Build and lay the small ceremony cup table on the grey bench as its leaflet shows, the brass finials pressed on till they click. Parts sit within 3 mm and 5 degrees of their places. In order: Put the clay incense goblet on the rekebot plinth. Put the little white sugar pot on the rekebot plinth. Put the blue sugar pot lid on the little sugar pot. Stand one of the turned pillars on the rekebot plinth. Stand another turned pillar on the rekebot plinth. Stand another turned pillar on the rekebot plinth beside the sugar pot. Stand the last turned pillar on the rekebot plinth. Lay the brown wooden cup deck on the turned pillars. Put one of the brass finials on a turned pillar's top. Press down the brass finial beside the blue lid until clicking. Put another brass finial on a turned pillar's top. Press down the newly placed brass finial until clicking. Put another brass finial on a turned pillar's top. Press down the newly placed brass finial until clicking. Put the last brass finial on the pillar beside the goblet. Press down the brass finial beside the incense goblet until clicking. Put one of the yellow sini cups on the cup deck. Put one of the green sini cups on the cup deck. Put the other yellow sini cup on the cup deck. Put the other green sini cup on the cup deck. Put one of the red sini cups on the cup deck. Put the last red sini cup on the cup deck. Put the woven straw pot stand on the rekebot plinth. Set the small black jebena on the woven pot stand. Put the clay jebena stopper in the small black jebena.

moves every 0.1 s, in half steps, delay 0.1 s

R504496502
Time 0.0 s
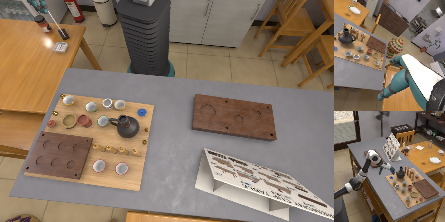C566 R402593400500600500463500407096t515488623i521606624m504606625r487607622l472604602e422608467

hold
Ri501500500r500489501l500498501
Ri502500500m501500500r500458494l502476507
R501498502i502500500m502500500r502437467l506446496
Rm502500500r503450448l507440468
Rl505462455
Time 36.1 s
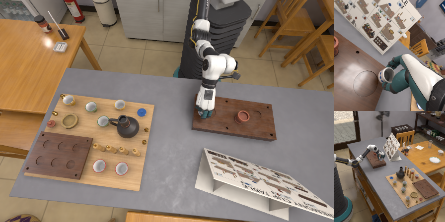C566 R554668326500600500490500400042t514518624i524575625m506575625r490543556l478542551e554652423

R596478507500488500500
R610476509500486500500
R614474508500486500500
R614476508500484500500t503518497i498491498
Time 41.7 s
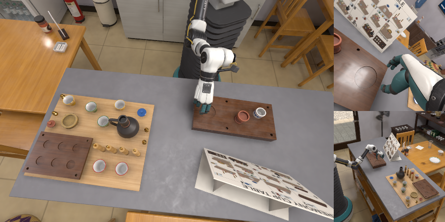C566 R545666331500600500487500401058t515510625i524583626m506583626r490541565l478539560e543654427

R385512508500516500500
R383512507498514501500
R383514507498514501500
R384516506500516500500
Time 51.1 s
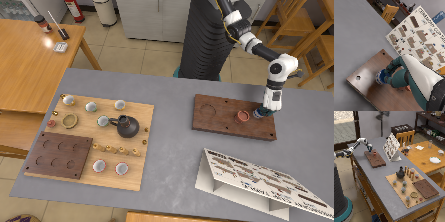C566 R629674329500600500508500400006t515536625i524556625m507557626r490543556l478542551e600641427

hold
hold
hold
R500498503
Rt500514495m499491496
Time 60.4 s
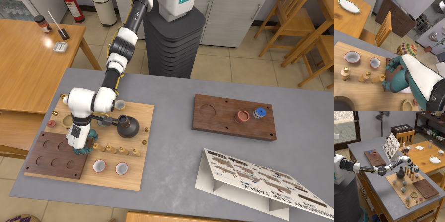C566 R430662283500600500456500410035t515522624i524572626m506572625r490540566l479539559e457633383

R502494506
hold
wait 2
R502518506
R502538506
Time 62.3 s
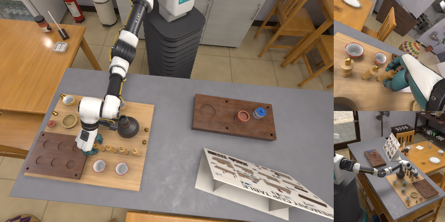C566 R431677284500600500456500410022t515527624i524564626m506565625r490540566l479539559e457639385

Rt500504500i500493500m500495500
Rt500504500i500493499m500495500
Rt500502500i500497499m500499500
Rt501513497i499494498m500496498r500500499l500500499
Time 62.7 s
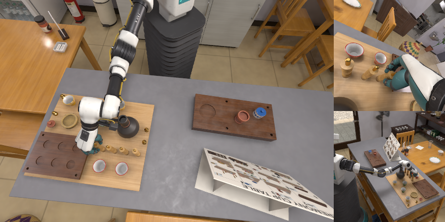C566 R431677284500600500456500410017t515528625i524559626m506561626r490540566l479539559e457639385

Rt502524492i498490496m500492496r500500497l500500497
Rt503530488i497486494m500488494
Rt503528489r500500497l501500497
R501492504t503528489i497484494m499486494r500500497l501501498
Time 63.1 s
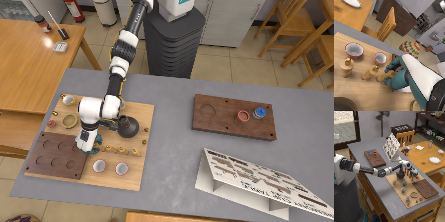C566 R431678284500600500456500410014t515532624i524559626m507561625r490540563l479539556e457639385

R501472504l501501498
R502446506r500500497l500500498
R506414508500498500500
R517394512500494500500m500486493r500501497l500500498
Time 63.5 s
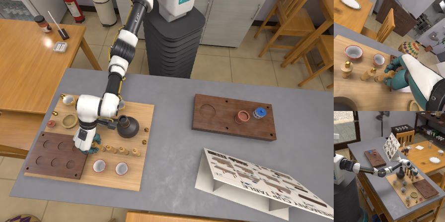C566 R431670284500600500456500410013t515531624i525558626m506561625r490540560l479540554e456637384

R533388519500488500500
R554398526500482500500
R574420535500474500500t504529488r499501498l500501499
R592440541500468500500
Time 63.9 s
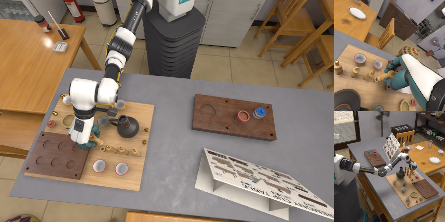C566 R442649288499600500469499405013t515531624i525558626m507561625r490541557l479540552e453635385

R605464547502464499500
R610480547502462499500r500502499l500501499
R611492549502460499500
R613496548502460499500
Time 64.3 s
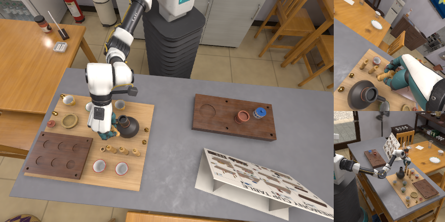C566 R461646296499600500490499400013t515531624i525558626m507561625r490543556l478542551e449639389

R612498546500462497500
R613500548500462497500
R613500548502462499500
R613500548502460499500
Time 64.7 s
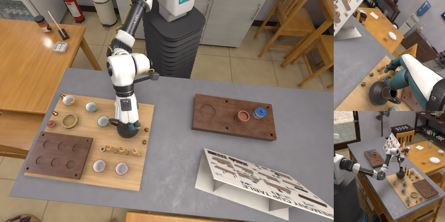C566 R482646305499600499516500401013t515531624i525558626m507561625r490543556l478542551e453644390

R614500546502460499500
R613502548502460499500
R612502546502462499500t505528488i495484494
R610504547500462500500
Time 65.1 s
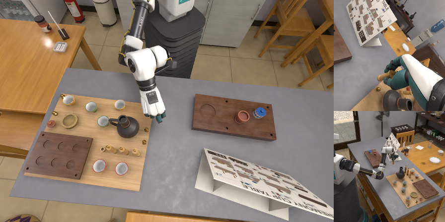C566 R504647313500600500541500409014t516531624i525559626m507561625r490543556l478542551e466651389

R609504546500462500500
R610506547500462500500
R612506546500462500500
R612506546500462500500
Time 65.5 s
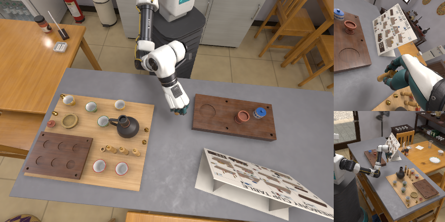C566 R525649322500600500563500422014t517532624i524560626m507561625r490543556l478542551e486657390

R610508547502462499500
R610510547502462499500
R607512547499464498500
R609512546499464498500t502527489i497482493
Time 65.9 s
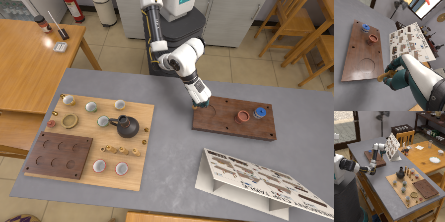C566 R549652332500600500582500443014t517532624i524560626m507561625r490543556l478542551e505659394

R609514546500464500500
R610514547500462500500
R610512547500462500500
R609512546500462500500
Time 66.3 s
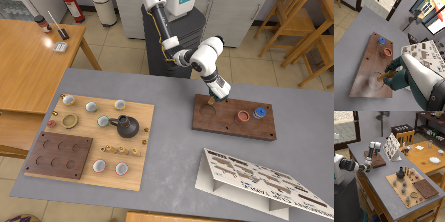C566 R568655339500600500593500463014t517532624i524560626m507561625r490543556l478542551e523657401

R605510544499464498500
R599512543499466498500
R580508536499472498500
R558506528500480500500
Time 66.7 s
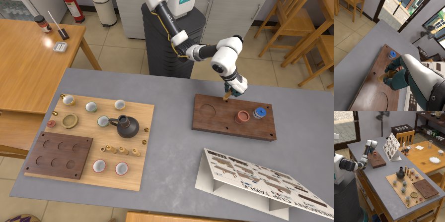C566 R587658347500600500599500485014t517532624i524560626m507561625r490543556l478542551e535653407

R531500516
hold
Rt501527489
R500498503
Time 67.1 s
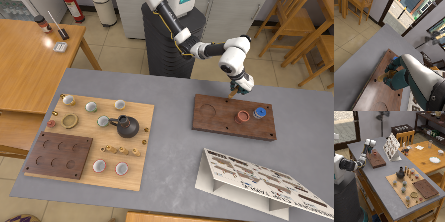C566 R591658348500600500599500489014t517532624i524560626m507561625r490543556l478542551e537651408

hold
R503498503500498500500
R503500503
R501516502
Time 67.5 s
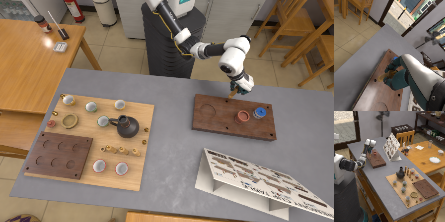C566 R591658348500600500599500490014t516532624i524559626m507561625r490543556l478542551e537651408

R503536500
R503544500
R503536500
R501528502
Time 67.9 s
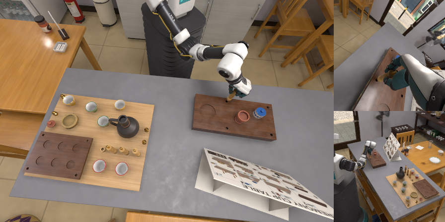C566 R591667348500600501599500490014t516532624i524559626m507561625r490543556l478542551e536654409

R501522504
R501512504
hold
hold
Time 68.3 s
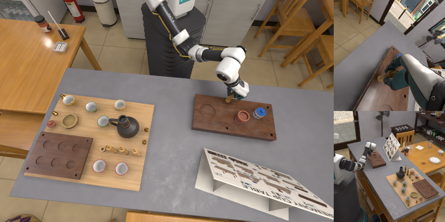C566 R591669348500600500599500490014t516532624i524559626m507561625r490543556l478542551e535656410

hold
hold
hold
R501496502
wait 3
R501502502
R498506501
R498510501
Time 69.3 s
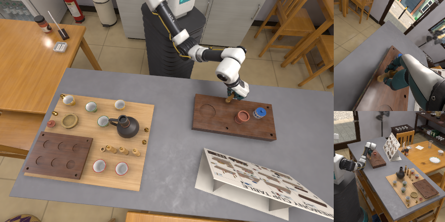C566 R591670348500600500599500490014t516532624i524559626m507561625r490543556l478542551e535656410

R498510501
Rt501527490i497483493m499485493
R500500503
hold
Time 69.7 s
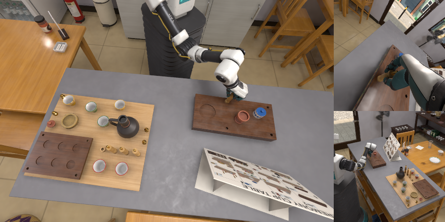C566 R591672348500600500599500490014t516531624i525559626m507560625r490543556l478542551e534657410

hold
Rt500515496i498492498m499493497
Rt500501500i500501500m499500500
Rt500498500i500502500m500502500
Rt500497500i500504500m501504500
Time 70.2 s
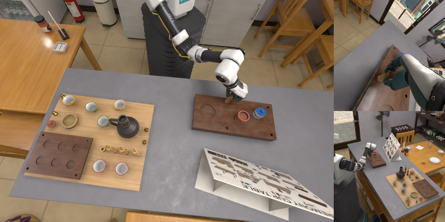C566 R591672348500600500599500490018t516528625i525560626m507562625r490543556l478542551e534657410

Rt500491500i500511500m501510500r500499502l500499501
Rt500490499i499513499m500511500r500496504l501498505
Rt500495499i499509499m499507500r500499505l500499504
Rt499500500i499503500m499502500r500499503l501498504
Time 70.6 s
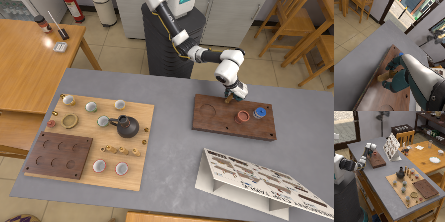C566 R591672348500600500599500490038t516520624i524572625m507572625r490540560l478540554e534657411

Rr500501504l501499504
Ri500499500l501499504
R501486504r500501503
R501464504r500500502
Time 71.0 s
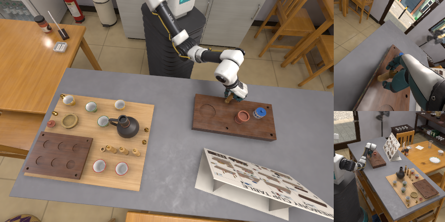C566 R591672348500600500599500490036t515522625i524572625m506572625r490541564l479539559e534657411

R498432501
R494406499500502500500r500499501
R477404490500508500500r500499501
R447418476500514500500
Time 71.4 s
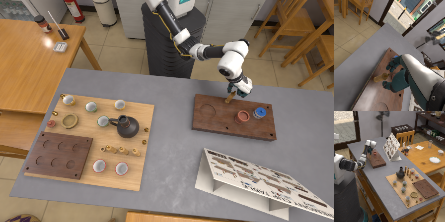C566 R590657347501600500599499488035t515522625i524572625m506572625r490541565l479539559e536651406

R420444462500522500500
R404470451500524500500
R399490451501526502500
R397498449501528502500
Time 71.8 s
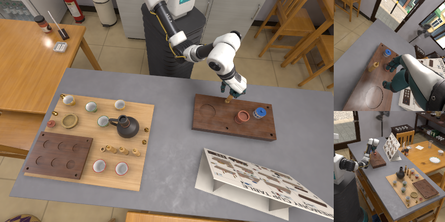C566 R572650338500600500596500473035t515522625i524572625m506572625r490540566l479539559e525651398

R399496451500528500500
R397496449498528501500
R397498449498528501500
R397498449500528500500
